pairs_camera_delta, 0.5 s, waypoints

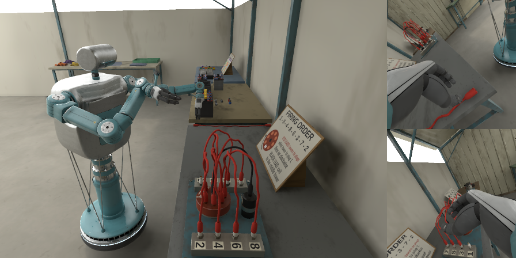R -72 -136 1049, 95 31 -3, -12 30 -95, 29, tips 15 25 124, 21 69 125, 4 68 125. L 31 -92 1731, 1 91 41, 4 -41 91, 33, tips 15 -23 124, 21 -70 126, 4 -71 125. Base. Camera 699, -2 -91 -41

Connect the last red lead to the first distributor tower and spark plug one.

R: position x=+0 y=+0 z=+0 grip=+1 thumb thumb_x=+0 thumb_y=+1 thumb_z=+0 index index_x=+0 index_y=+1 index_z=+1 middle middle_x=+0 middle_y=+0 middle_z=+0 | L: position x=-12 y=+60 z=+30 rotation rx=-0.1 ry=+0.6 rz=-0.3 grip=-1 thumb thumb_x=+0 thumb_y=+0 thumb_z=+0 | base forward=+0 left=+0 turn_left=+0.0
